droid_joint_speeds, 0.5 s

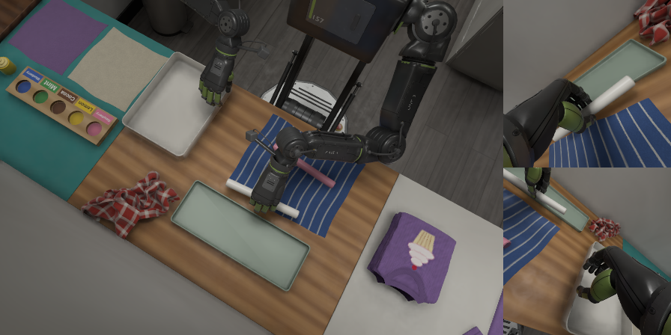R joints 77 65 -84 144 -134 83 -98, 375 -198 926, 0 3 -100, 100 -2 0, 37, tips 15 21 125, 21 73 125, 4 73 125, -12 73 122, -28 75 109. L joints 52 15 -52 91 17 -87 52, 580 50 876, 7 0 -100, -100 -3 -7, 19, tips 15 -30 124, 21 -64 126, 4 -63 126, -12 -62 122, -28 -60 109. Torso joints 393. Base. Camera 771 102 1820, -26 -12 -96, -50 87 3

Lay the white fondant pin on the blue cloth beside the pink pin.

[0.00, 0.00, 0.00, 0.00, 0.00, 0.00, 0.00, 0.61, 0.000, 0.000, 0.000, 0.000, 0.000, 0.000, 0.000, 0.000, 0.000, 0.000, 0.000, 0.000, 0.000, 0.000, 0.000, -0.22, -0.05, -0.20, 0.66, -0.10, -0.44, 0.20, 0.96, -0.002, 0.009, 0.004, 0.001, -0.007, 0.004, 0.000, -0.002, 0.001, 0.000, 0.000, 0.000, 0.000, 0.000, 0.000, 0.000, 0.000, 0.000, 0.000]
